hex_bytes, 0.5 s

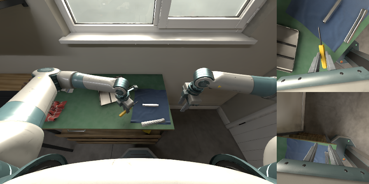R 287 546 301, 0 100 0, -1 0 -100, 46. L -87 609 305, 0 100 0, 70 0 -72, 22. Base. Head 0 52. Camera 689, 0 79 61, 100 0 0

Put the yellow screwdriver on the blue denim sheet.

805801801800800800A3BB499B27DA80580BC43DD1800800800800800
